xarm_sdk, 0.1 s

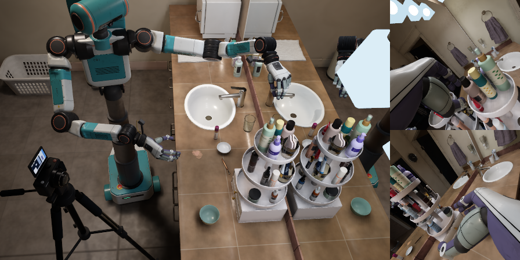R 501 255 413, -17 94 -31, 99 16 -5, 78, tips 15 1 122, 21 94 122, 4 94 123, -12 95 120, -28 94 102. L 511 697 667, 44 6 -90, -89 -14 -44, 24, tips 16 -28 122, 24 -67 123, 6 -67 123, -8 -31 78, -19 -33 71. Camera 1402 94 1602, -62 18 -76, 23 97 4
right.set_servo_cartesian([500.9, 255.3, 412.8, -170.0, -71.8, 89.7])
right.set_gripper_position(710)
right.move_thumb(15.1, 1.1, 122.1)
right.move_index(20.9, 93.8, 121.8)
right.move_middle(4.2, 94.1, 123.0)
right.move_ring(-12.4, 94.9, 119.6)
right.move_little(-28.2, 94.2, 102.2)
left.set_servo_cartesian([511.1, 697.0, 667.4, -153.7, -0.2, -81.4])
left.set_gripper_position(216)
left.move_thumb(15.6, -28.5, 122.3)
left.move_index(23.5, -67.0, 122.8)
left.move_middle(6.3, -67.4, 122.6)
left.move_ring(-8.2, -31.0, 78.1)
left.move_little(-18.5, -32.5, 70.6)

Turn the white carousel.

right.set_servo_cartesian([500.4, 258.5, 405.3, -171.1, -71.8, 90.3])
right.set_gripper_position(711)
right.move_thumb(15.1, 0.8, 122.1)
right.move_index(20.9, 93.9, 121.6)
right.move_middle(4.2, 94.7, 122.9)
right.move_ring(-12.4, 94.7, 119.7)
right.move_little(-28.4, 94.7, 102.1)
left.set_servo_cartesian([520.4, 696.6, 619.1, -150.8, -0.4, -89.0])
left.set_gripper_position(217)
left.move_thumb(15.5, -28.5, 122.4)
left.move_index(23.3, -67.3, 123.1)
left.move_middle(7.0, -67.2, 123.1)
left.move_ring(-8.3, -30.9, 77.8)
left.move_little(-17.4, -32.0, 71.1)
